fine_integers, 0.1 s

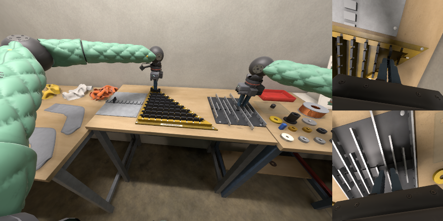R 711 -368 41, 0 -1 -100, -1 -100 1, 16. L 827 156 57, 0 8 -100, 100 0 0, 5. Base. Head 6 39. Camera 148 7 415, 77 9 -63, 11 -99 0
71063,-36761,4130,31353,-83,20,1555,82655,15590,5670,-21810,-21793,-883,517,0,0,0,1084,6729

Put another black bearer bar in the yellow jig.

71070,-36778,4118,31349,-83,22,1555,82686,15298,5425,-21812,-21793,-878,0,2,-1,-3,1075,6728
